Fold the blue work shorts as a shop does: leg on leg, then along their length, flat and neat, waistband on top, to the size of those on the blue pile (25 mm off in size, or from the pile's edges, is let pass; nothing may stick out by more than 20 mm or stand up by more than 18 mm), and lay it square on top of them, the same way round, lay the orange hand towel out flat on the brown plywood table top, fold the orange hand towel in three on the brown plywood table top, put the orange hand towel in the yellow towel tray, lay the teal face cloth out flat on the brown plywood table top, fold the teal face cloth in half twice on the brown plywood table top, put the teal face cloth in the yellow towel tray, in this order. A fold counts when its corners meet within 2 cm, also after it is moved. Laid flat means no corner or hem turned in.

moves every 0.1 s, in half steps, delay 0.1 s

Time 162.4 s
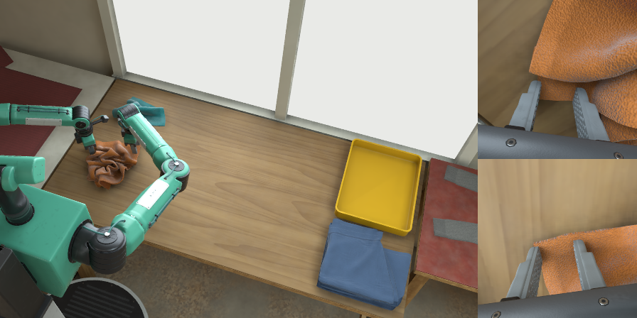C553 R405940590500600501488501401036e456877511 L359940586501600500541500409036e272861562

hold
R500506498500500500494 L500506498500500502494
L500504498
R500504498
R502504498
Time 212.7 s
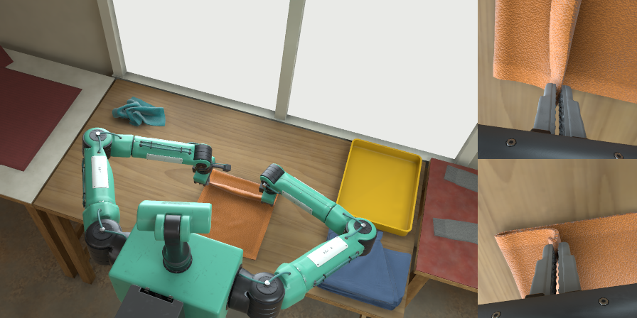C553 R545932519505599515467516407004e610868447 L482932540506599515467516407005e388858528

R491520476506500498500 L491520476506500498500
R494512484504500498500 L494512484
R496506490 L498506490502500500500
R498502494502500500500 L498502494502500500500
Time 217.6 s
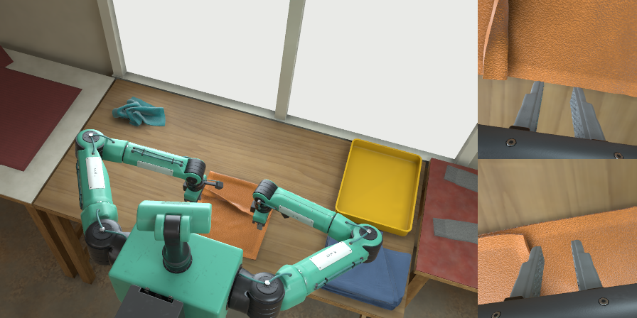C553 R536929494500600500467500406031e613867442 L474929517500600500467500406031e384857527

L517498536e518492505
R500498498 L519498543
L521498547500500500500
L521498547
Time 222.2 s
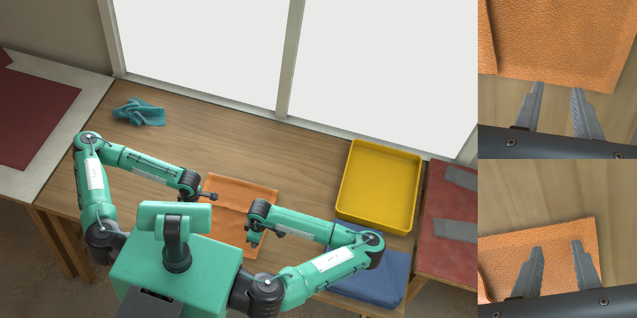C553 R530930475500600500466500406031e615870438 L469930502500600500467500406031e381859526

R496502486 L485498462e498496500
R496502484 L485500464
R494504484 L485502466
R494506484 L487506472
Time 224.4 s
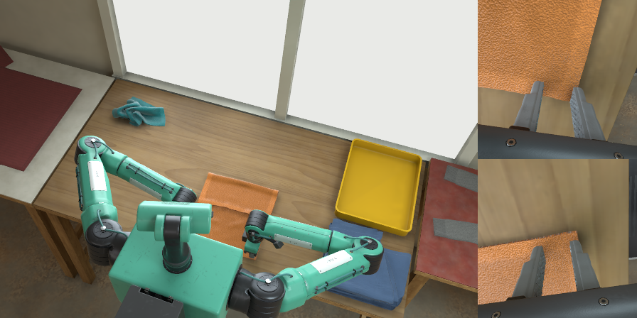C553 R529939469500600500467500406028e615875435 L465939491499600500467500406031e382865526

L500504498
R498500498
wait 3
R500500498 L498500498
R500502498 L498502498
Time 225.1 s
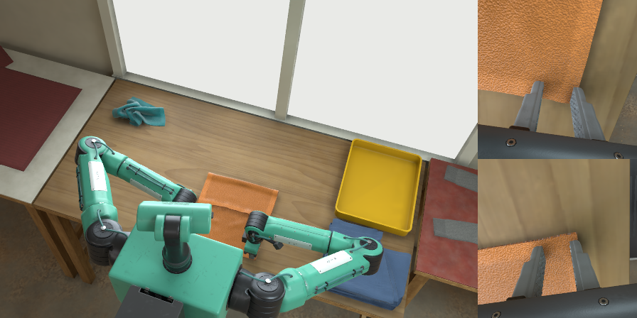C553 R528939469500600500467500406028e615876435 L465939491499600500467500406031e382865526

R500504498 L500504498
R500504498 L500504498
R500504498 L500504498500500500497
L500504498
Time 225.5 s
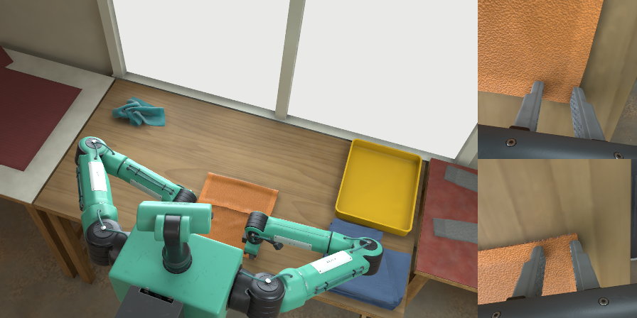C553 R528940469500600500467500406028e615876435 L465940490499600500467500406031e383866526

L500504498
R500504498
R500504500500500500497 L500504500500500500497
hold
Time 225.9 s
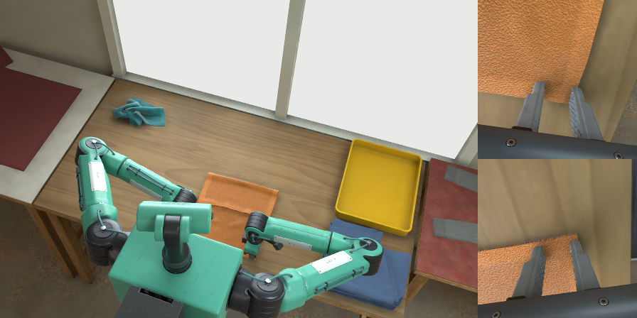C553 R528940469500600500467500406028e615876435 L465940491499600500467500406025e383866526

R500504502498500500495 L500504502500500500496
R500502504 L500504504
R502502504500500500496 L500502504500500500495
R502504504 L502504504
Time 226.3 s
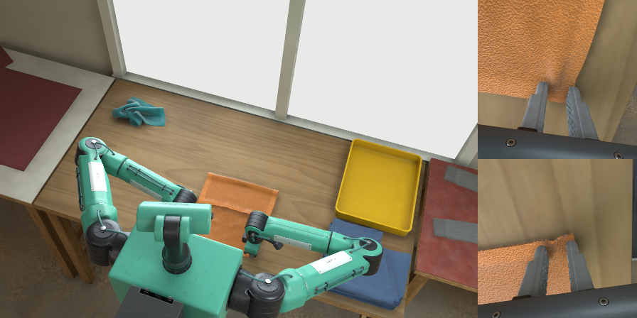C553 R529940469500600500467500406017e615876435 L466940491499600500467500406017e382866526

R502504502500500498496 L502504504500500500496
R502504504
R502504504500500500493 L500502504500500500493
R502502506500500500493 L502502506500500500494
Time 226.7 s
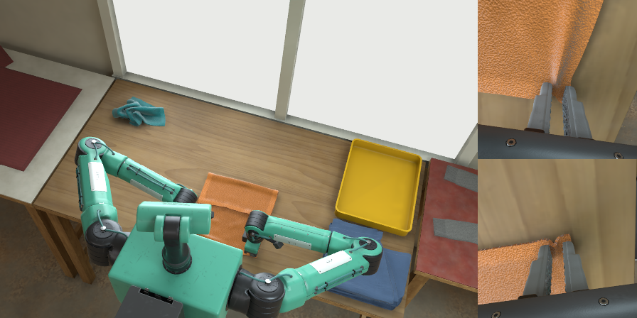C553 R529940470501600500467500406005e615876436 L466940492499600500467500406005e382866526

R502504504 L502504506500500500495
R502504504
hold
hold
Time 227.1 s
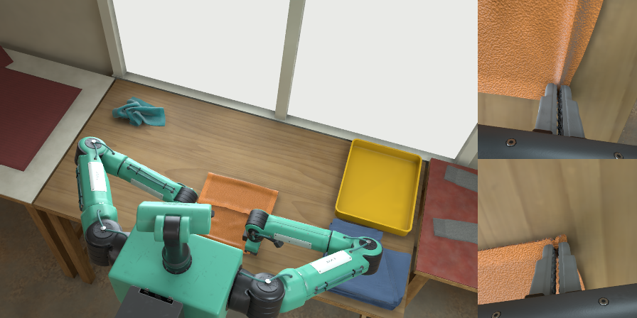C553 R529940471500600500467500405004e615876436 L466940493499600500467500406003e382866526

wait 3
R500500500 L498500502
R500494502500502500500 L500494502
R502484506 L500484506
R502474508 L500472508
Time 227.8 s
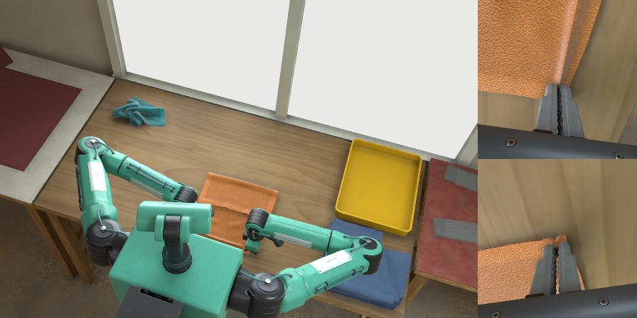C553 R529939472500600499466500406004e615875436 L466939494499600500467500406003e382865526

R504464512502500500500 L502462512
R505458518 L504456516500500498500
R509458524 L507456522
R509458528 L509458526
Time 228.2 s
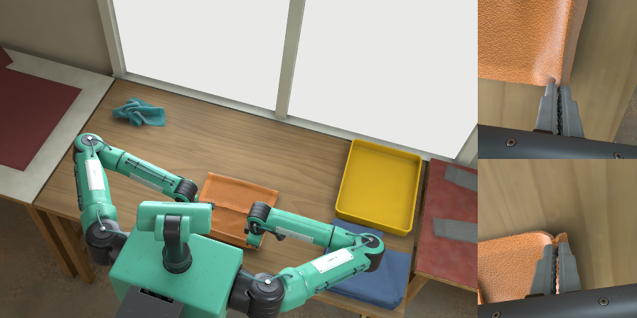C553 R531931476500600500467500406004e615871437 L467931497500600500467500406003e380860526

R511460530 L511460528
R511460532 L511460532
R511462532 L511464532
R513464534 L511464534
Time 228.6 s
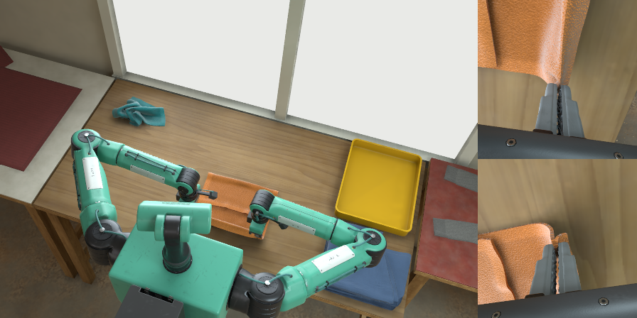C553 R533922483500600500466500406004e615866439 L470922504500600500467500406003e380855526

R513466536 L513466534e506472504
R513464536e498476510 L513464536e508476506
R515464538e498472510 L513464536e508482504
R515464540 L513464538
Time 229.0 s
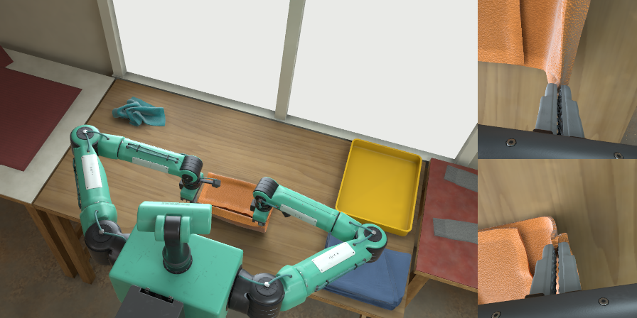C553 R536915491500600500466500406004e615861441 L472915512500600500467500406003e381850527

R515470540 L513470540
R515472542 L515474540
R515482540 L515482538
R513490538 L513490538
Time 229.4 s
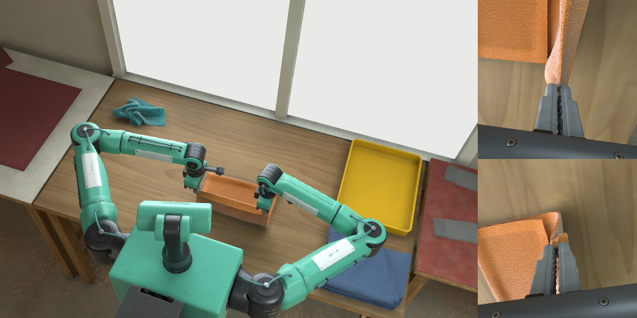C553 R539910500500600500467500406004e614858444 L476910521500600500467500406003e383848527

R513502538 L513500538
R513512536 L513512536
R515526536 L513524536
R515532536 L513532536
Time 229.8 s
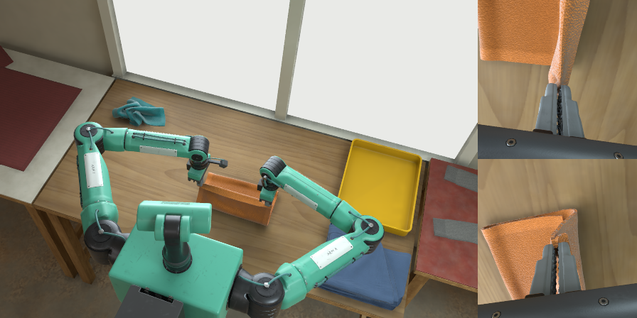C553 R542912508500600500467500406004e612860446 L478912529500600500467500406003e386849528

R513538536 L513538534e522512505
R513538534 L513540534e522514503
R513536534 L511536534
R513534534 L511534532
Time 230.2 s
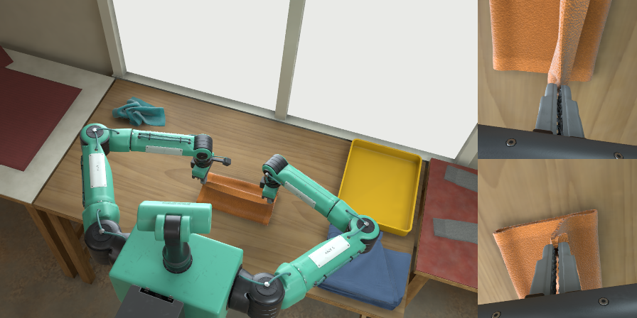C553 R545920516500600500467500406004e610863448 L481920537500600500467500406003e389852529

R513536532 L511534532
R511532534 L511532532
R511532532 L511534532
R513532530 L511534530
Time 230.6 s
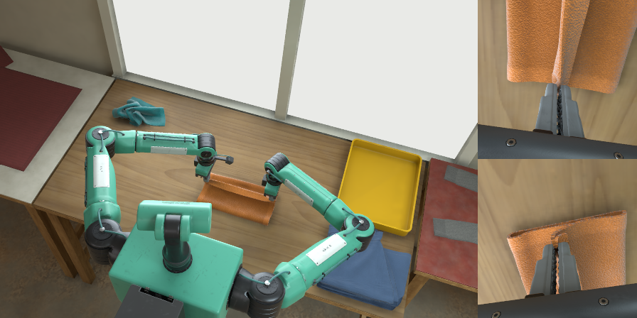C553 R547928523500600500467500406004e607866451 L484928544500600500467500406003e393857529

R511528526 L509528524
R509522520 L507522518
R504516512 L504512512
R502508506 L502506506
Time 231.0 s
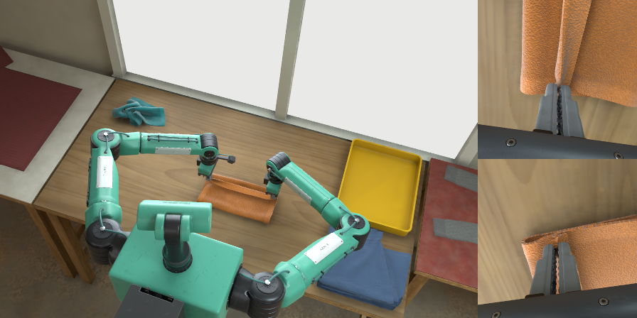C553 R549933528500600500466500406004e605869453 L485933548500600500467500406003e396860530

R500502502 L500502502
hold
hold
hold
R500498496502500500500 L500498496502500500510
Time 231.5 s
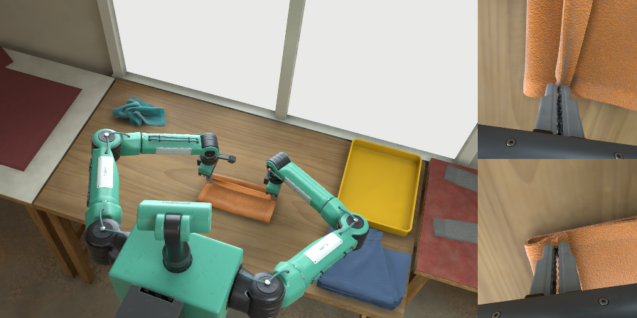C553 R549934529500600500467500406004e604869453 L485934549500600500467500406003e396860530

R498498494506500498510 L500498494506500500512
R498498492510500496500 L498498492510498498500
R496498490514500496521 L498498490514498496510
R496498492516500496500 L498498492516500494500
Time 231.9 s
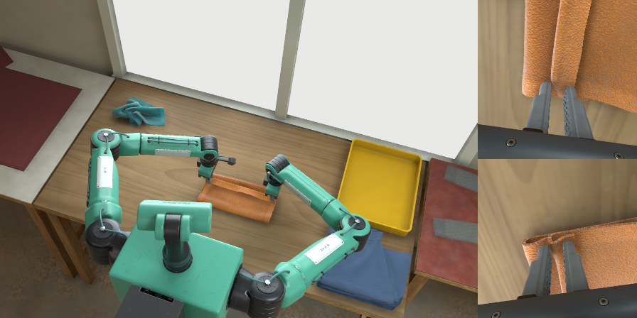C553 R549934528502600507467507406025e606869451 L485934548502600507468507406025e395859529

R496498494516500494510 L500498492516500494511e488494498
R498498496516500494500 L500498494516500494500e494490500
R498498498516500494509 L500498498516500494508
R500498500516500496500e506496494 L500498500516500496500
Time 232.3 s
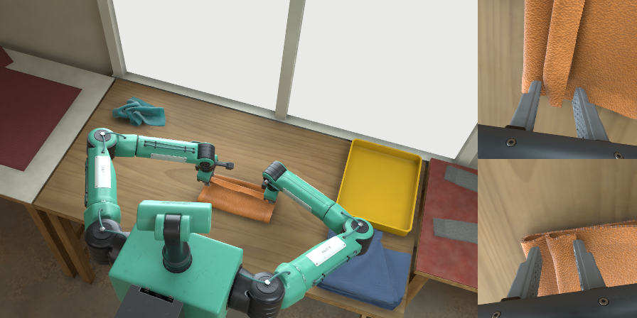C553 R549934527507598518467519408044e608870449 L485934547506598518468519407044e392858529

R500498502514500496500 L502498500514500496500
R500502500 L500502500
R500506498 L500506500
L500504500
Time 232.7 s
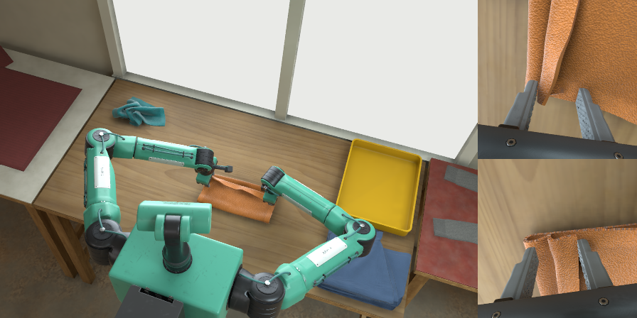C553 R549934527508597524468526409044e609869448 L486934548508597524468526409044e391858529

hold
hold
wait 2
R500498502 L500498500
R500498504 L500498502
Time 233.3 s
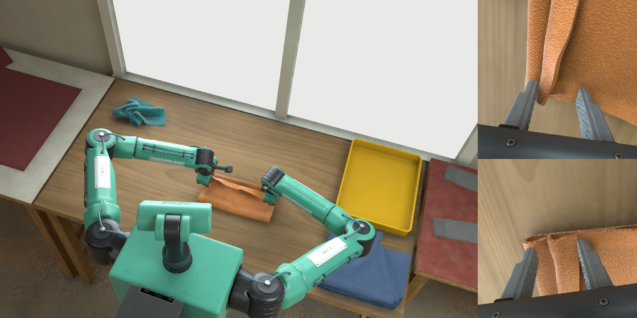C553 R549935528508597524468525409044e609869448 L486935548508597524468526409044e391858529

R502498508 L502498506
R504498510 L504498512
R506498516 L506498516
R507498520 L507496518
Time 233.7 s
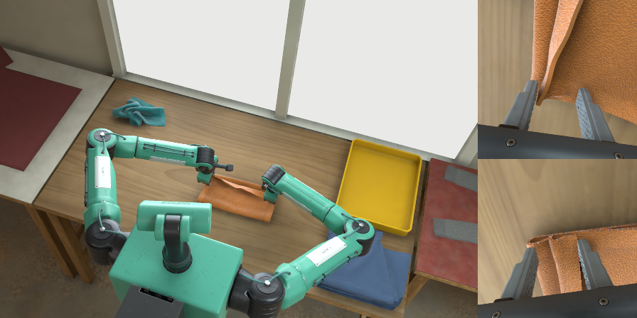C553 R550935530508597524467525409044e608869449 L487935550508597524468525409044e392858529

R507498520 L507496520502502500500
R507496520 L507496520
R507496520 L507496520
R507496520 L509496520
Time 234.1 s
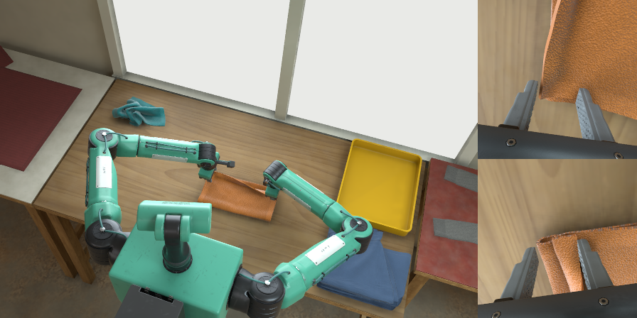C553 R551934535508597524468525409044e607869451 L488934555508597525468526409044e394858529

R507494522502500498500 L509494522
R509492524 L509492522
R509490522 L507490522
R507490518500500502500 L507490520
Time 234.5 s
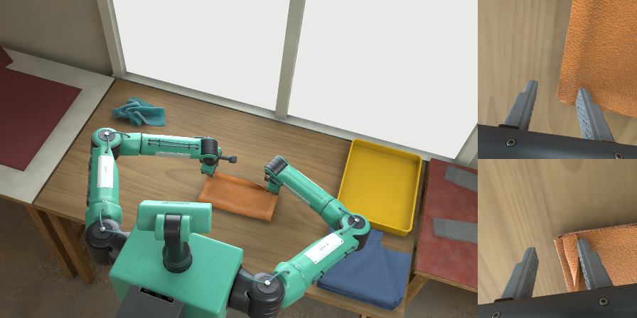C553 R553933540509597525468526409044e605868453 L490933560508597525467526409044e396858530

R504488512498500502500 L504488512496500500500
R500486504494500502500 L502486502492500502500
R498482498488500504500 L498482498490500504500
R498480494484500504500 L498480494486500504500
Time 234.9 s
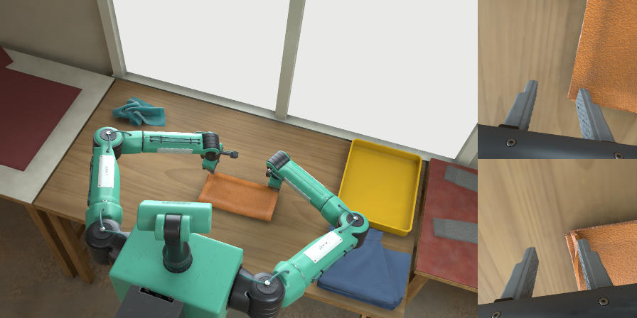C553 R553931542507598520467521408044e604867455 L491931561507598520467521408044e398857530

R500476492484500504500 L498476494484500506500
R498474492486500506500 L498474492484500506500
R496476492488500506500 L498474492488500504500
R496480492490500504500 L498480492490500502500
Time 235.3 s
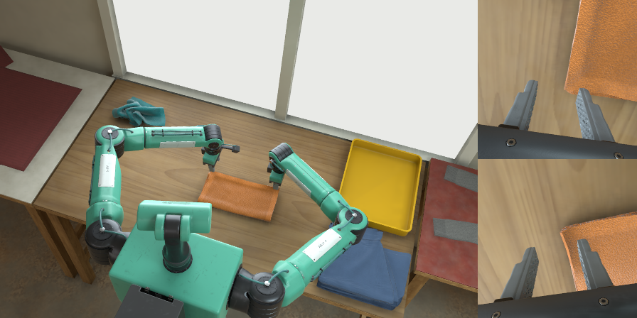C553 R553926540503600509467510406044e603865457 L490926560503600509467510406044e400856531

R498484494492500502500 L498486494492500502500
R500488496 L498490496
R498494498498500500500
hold
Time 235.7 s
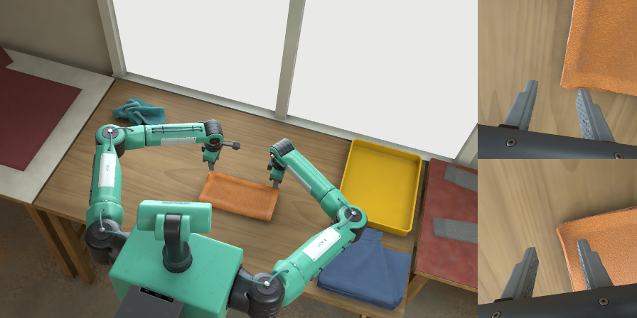C553 R553924540502600505467506406044e602864458 L490924560502600505466506406044e400855531

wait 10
R500498498
hold
hold
hold
hold
hold
hold
R498500496 L498500494
R496502492 L498502490498498502500
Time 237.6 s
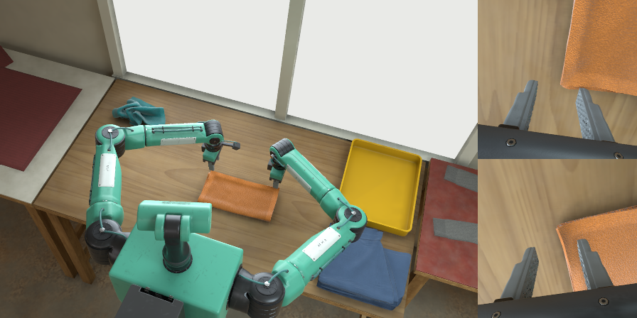C553 R553924540502600505467506406044e602864458 L490924560502600506466506406044e400855531

R492506488498498500500 L498506484e504500500
R488508486496496502500 L497508478498498502500e502498500
R486514484496496502500 L497514474496496500500
R485520482496496502500 L497520472494494502500
